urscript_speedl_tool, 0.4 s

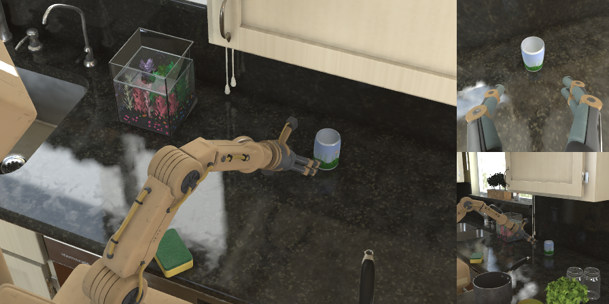R 131 1201 1172, 51 63 59, 75 0 -66, 86, tips 0 -50 123, 10 50 124, -10 50 124. Camera 2223, -1 71 70, 100 2 0

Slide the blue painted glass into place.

speedl(in_tool([0.017, 0.000, 0.131, 0.01, 0.46, -0.01]), a=5)
rq_move(37)
set_thumb([0.000, -0.015, -0.001])
set_index([0.000, 0.009, -0.002])
set_middle([0.000, 0.009, -0.002])
